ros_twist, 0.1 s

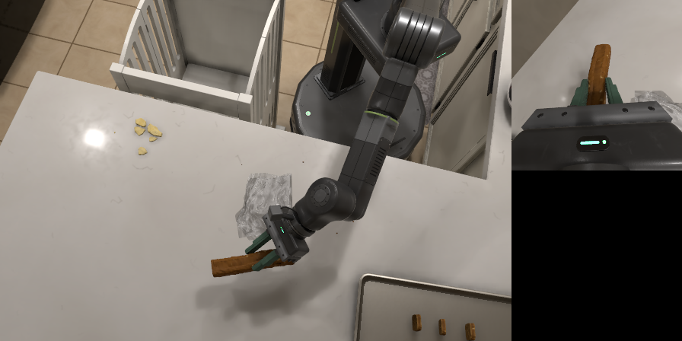R 466 -760 102, 2 -80 -61, -97 13 -20, 32. Camera 662 -862 1212, -32 17 -93, 50 87 -1

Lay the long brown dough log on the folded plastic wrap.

twist: {linear: {x: -0.104, y: 0.083, z: 0.035}, angular: {x: -0.11, y: 0.06, z: 0.67}}
gripper: {position: 0.031}
